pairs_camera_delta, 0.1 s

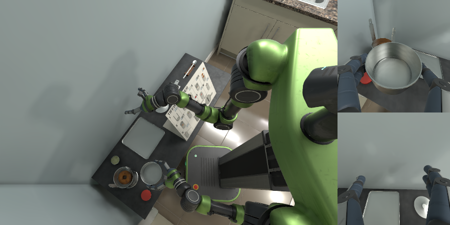R -182 -60 938, -73 -15 67, 46 -83 32, 126, tips 0 -73 145, 12 72 147, -12 72 147. L -79 315 905, -85 -1 53, 23 -91 36, 105, tips 0 61 146, 12 -61 147, -12 -60 147. Base. Camera 1937, -4 -38 -92

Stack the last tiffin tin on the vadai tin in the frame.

R: thumb thumb_x=+0 thumb_y=+1 thumb_z=+0 index index_x=+0 index_y=-1 index_z=+0 middle middle_x=+0 middle_y=+0 middle_z=+0 | L: position x=-19 y=+24 z=-26 rotation rx=-0.9 ry=-4.7 rz=-10.8 grip=-15 thumb thumb_x=+0 thumb_y=-14 thumb_z=+2 index index_x=+0 index_y=+13 index_z=+2 middle middle_x=+0 middle_y=+11 middle_z=+1 | base forward=+0 left=+0 turn_left=+0.0
